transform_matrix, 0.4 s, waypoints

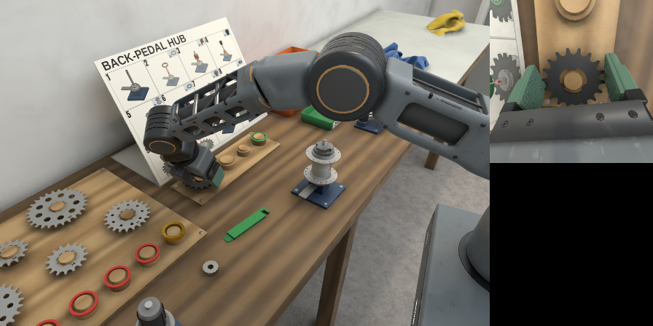R 655 -21 34, -1 -50 -87, -100 2 0, 78. Camera 256 519 548, 38 -71 -59, -89 -46 -2
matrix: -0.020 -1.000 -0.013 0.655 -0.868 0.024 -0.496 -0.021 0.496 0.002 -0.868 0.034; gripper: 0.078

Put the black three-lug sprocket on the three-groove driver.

matrix: -0.019 -1.000 -0.013 0.606 -0.868 0.023 -0.495 -0.041 0.496 0.002 -0.869 0.104; gripper: 0.064
